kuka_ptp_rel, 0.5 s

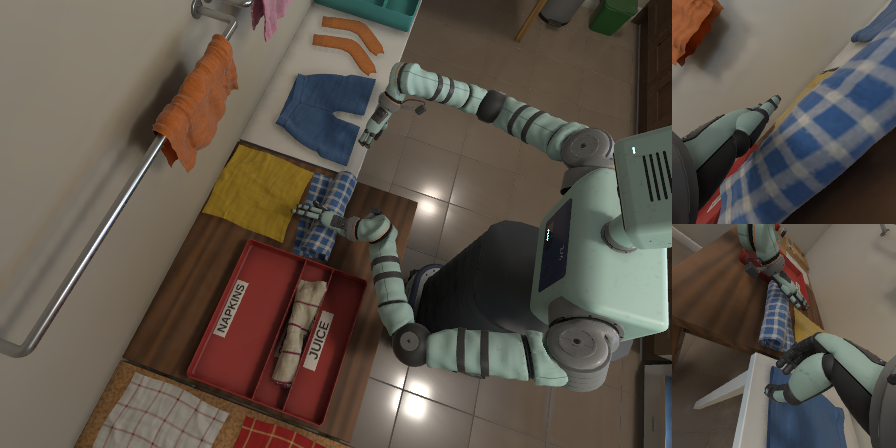R joints 53 48 -18 82 109 -97 -7, 587 -241 98, 0 0 -100, 47 88 0, 25, tips 13 20 104, 18 58 105, 3 58 105. L joints 69 28 -70 82 21 -77 109, 655 34 22, 46 0 -89, -89 0 -46, 25, tips 48 -87 62, 22 -120 82, 3 -129 85. Torso joints 202. Base. Camera 559 425 1024, 4 -38 -92, -95 -31 8

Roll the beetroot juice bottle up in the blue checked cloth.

R: PTP_REL {A1 -0.04, A2 -0.06, A3 -0.01, A4 -0.07, A5 -0.05, A6 0.04, A7 -0.08}
R: GRIP(24.8)
L: PTP_REL {A1 -3.43, A2 1.18, A3 0.54, A4 9.77, A5 0.80, A6 -9.43, A7 3.52}
L: GRIP(24.9)
L: SET_thumb({thumb_x -1.6, thumb_y -0.5, thumb_z -0.7})
